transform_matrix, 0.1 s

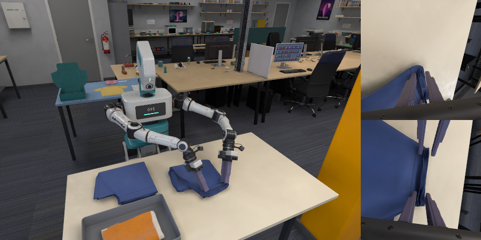R 683 133 798, 49 27 -83, 85 7 52, 24. L 672 266 797, 51 -36 -78, 85 7 52, 25. Base. Camera 1405 -305 1635, -82 34 -46, 37 93 1
right matrix: -0.195 0.849 0.491 0.683 0.962 0.068 0.265 0.133 0.192 0.524 -0.830 0.798; gripper: 0.024
left matrix: 0.138 0.849 0.510 0.672 0.929 0.068 -0.365 0.266 -0.345 0.524 -0.779 0.797; gripper: 0.025
base: 0.000 0.000 0.000

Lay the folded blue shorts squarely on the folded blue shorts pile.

right matrix: -0.201 0.832 0.517 0.691 0.962 0.068 0.265 0.135 0.186 0.550 -0.814 0.798
left matrix: 0.149 0.832 0.535 0.680 0.929 0.068 -0.365 0.267 -0.340 0.551 -0.762 0.798
